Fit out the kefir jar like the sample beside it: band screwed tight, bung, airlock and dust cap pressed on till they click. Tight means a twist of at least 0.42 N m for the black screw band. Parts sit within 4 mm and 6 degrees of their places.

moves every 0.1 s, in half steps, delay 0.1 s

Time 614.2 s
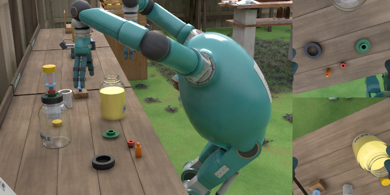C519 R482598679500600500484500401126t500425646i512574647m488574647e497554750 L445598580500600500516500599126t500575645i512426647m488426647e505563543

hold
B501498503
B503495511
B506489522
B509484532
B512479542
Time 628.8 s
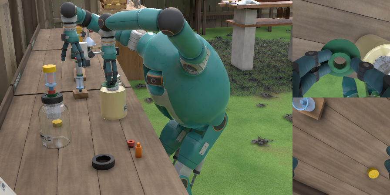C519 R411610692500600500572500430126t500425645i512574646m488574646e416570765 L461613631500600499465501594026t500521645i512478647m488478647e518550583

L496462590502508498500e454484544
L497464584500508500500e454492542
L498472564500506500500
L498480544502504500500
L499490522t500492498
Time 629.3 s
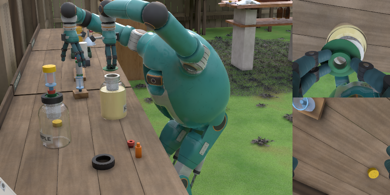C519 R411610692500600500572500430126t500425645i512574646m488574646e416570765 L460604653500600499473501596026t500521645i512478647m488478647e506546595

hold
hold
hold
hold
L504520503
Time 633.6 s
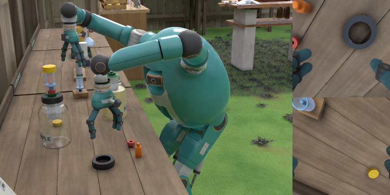C519 R411610692500600500572500430126t500425645i512574646m488574646e416570765 L461640557501600501433501426087t500553646i512449647m488448647e534567568

L501540444498466500500
L501538476498488500500
L501522494
L500506498500500500500
L500500500
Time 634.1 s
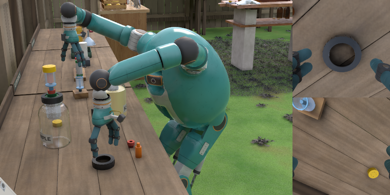C519 R411610692500600500572500430126t500425645i512574646m488574646e416570765 L462649546500600500451500413087t500553646i512449647m488448647e531572567

hold
L498502502
L494518501500500502500
L490536501
L490544501e484510502
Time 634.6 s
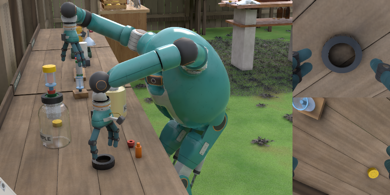C519 R411610692500600500572500430126t500425645i512574646m488574646e416570765 L461652546500600500451500413087t500553646i512449647m488448647e530573567

L494544501
L498534502
L500524500t500493500i500503500m500503500
L500514500i500504500m500504500
Li500504500
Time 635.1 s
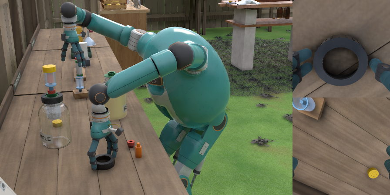C519 R411610692500600500572500430126t500425645i512574646m488574646e416570765 L460661546500600500451500413083t500549646i512450647m488449647e527576567

Lt500499500i500504500m500504500
Li500504500m500504500
L500500500t500500499i500504500m500504500
Lt500498500i500505500m500504500
Lt500497500i500505500m500504500
L500498500t500501500m500505500
L500480500498498500500i500499500
L499460504498496500500t500494500i500503500m500503500
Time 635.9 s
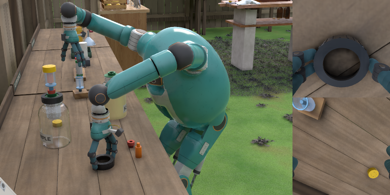C519 R411610692500600500572500430126t500425645i512574646m488574646e416570765 L460661546500600500451500413072t500546646i512457647m488457647e527577567

L497442520500492500500t500487499i500507499m500505499
L497432540502486500500t500482499i500512499m500509499
L496436564500480500500m500510499
L493446582500474500500i500513499m500512499
L492452590500472500500t500485498m500513499e504462515
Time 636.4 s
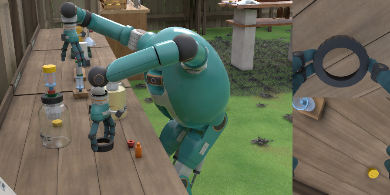C519 R411610692500600500572500430126t500425645i512574646m488574646e416570765 L459646555500600500460499408069t500544646i512458647m488457647e530569568

L492454594502474500500e498462518
L492456596502476500500e494466517
L493458596502476500500e489468519
L491458598502478500500
L492458596502478500500
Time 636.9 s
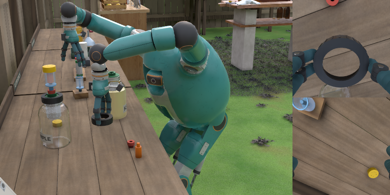C519 R411610692500600500572500430126t500425645i512574646m488574646e416570765 L457633581499600499484499401069t500544645i512458647m488458647e530559573

L492456596500478500500e477478519
L493458596500478498500
L493460596502476500500
L492458596502476500500e468482526
L492456596502478500500
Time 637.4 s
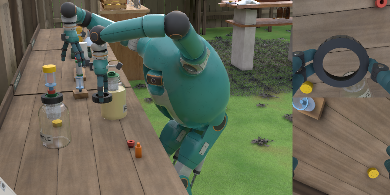C519 R411610692500600500572500430126t500425645i512574646m488574646e416570765 L455622607500600499505499400069t500544645i512458647m488458647e524552580

L493458596502478500500e461482533
L493456596502478500500e461482535
L492458596502478500500
L492460594502478500500
L493462586502480500500
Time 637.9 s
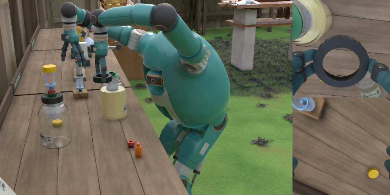C519 R411610692500600500572500430126t500425645i512574646m488574646e416570765 L453610634500600499526499404069t500544645i512458647m488458647e513546590

L495470566500484500500
L498480544500490500500
L499490522
L499498506502498500500
hold
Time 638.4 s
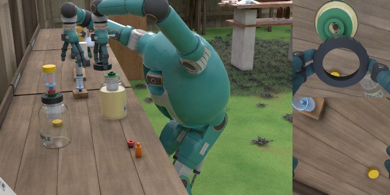C519 R411610692500600500572500430126t500425645i512574646m488574646e416570765 L452603649500600499538499408069t500544645i512458647m488458647e508540600

L500500498
hold
hold
hold
B499499502
B498497504
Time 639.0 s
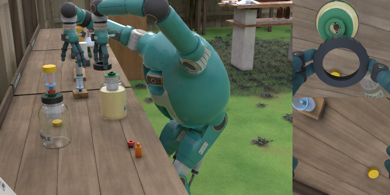C519 R411610692500600500572500430126t500425645i512574646m488574646e416570765 L452603649500600500539500408069t500544645i512458647m488458647e508540600

B498495506
B497494508
B496493510
B496492511
B496492512
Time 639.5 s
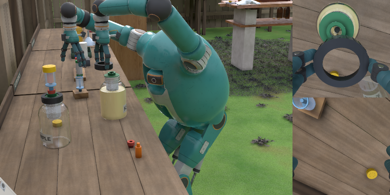C519 R411610692500600500574500433126t500425645i512574646m488574646e414570765 L454603650500600500542500409069t500544645i512458647m488458647e511540602

B495492512
B495491512
B496491512
B496492511
B496493509
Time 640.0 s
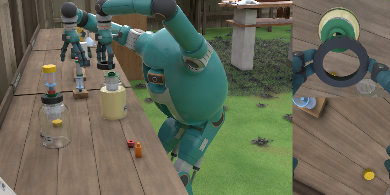C519 R411610691500600500577500436126t500425645i512574646m488574646e411570764 L456603652500600500546500411069t500544645i512458647m488458647e515540606

B497495508
B498496507
B499497505
hold
hold
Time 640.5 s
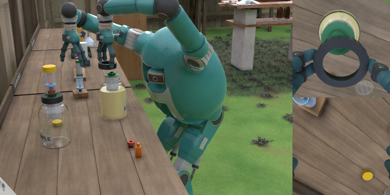C519 R412610691500600500578500438126t500425645i512574646m488574646e409570764 L457603652500600500548500412069t500544645i512458647m488458647e518540609

hold
hold
hold
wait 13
R515510494484484500500 L509500509500504500500
R530522486468466498500 L518500516500510500500
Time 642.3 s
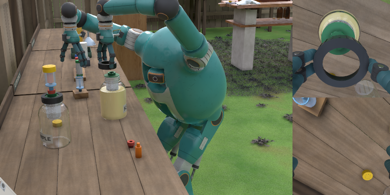C519 R412610691500600500578500438126t500425645i512574646m488574646e409570764 L457603652500600500548500412069t500544645i512458647m488458647e518540609

R536526485462458497500 L517498520500510500500
R537526483458456497500 L514498516500508500500
R537528481458456497500 L509500509500506500500
R537528481458456497500
R537530481458456497500
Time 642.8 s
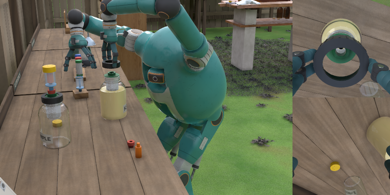C519 R421617686509594467595482475126t500425645i512574646m488574646e412576779 L461603656500600500541500409069t500544645i512458647m488458647e519540609

R535530480458454499500
R535528480458454499500
R537528481456456496500
R537530479456456496500e503520510
R535530478458454497500
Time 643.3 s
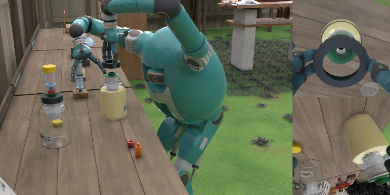C519 R432625680532574441595479524126t500425645i512574646m488574646e415582789 L461603656500600500541500409069t500544645i512458647m488458647e519540609

R535530476458454499500
R535530476458456499500
R531526480462460499500e481578477
R526522483468466498500e483586474
R515514490480480499500e492552487
